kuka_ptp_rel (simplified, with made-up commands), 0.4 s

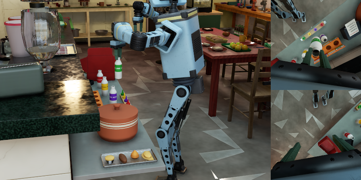R joints 100 41 -62 114 -80 115 -105, 389 -190 419, 0 1 -100, 0 100 1, 110. L joints 129 86 -106 132 -81 98 -147, 298 386 336, 0 1 -100, 23 97 1, 25. Torso joints 502. Base. Camera -724 2491 917, 37 -87 -33, -92 -39 0

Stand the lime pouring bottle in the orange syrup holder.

R: PTP_REL {A1 -0.02, A2 0.06, A3 0.02, A4 0.00, A5 -0.01, A6 -0.01, A7 -0.07}
L: PTP_REL {A1 -1.45, A2 2.37, A3 1.89, A4 -11.23, A5 -2.29, A6 2.54, A7 -0.44}
L: GRIP(21.9)
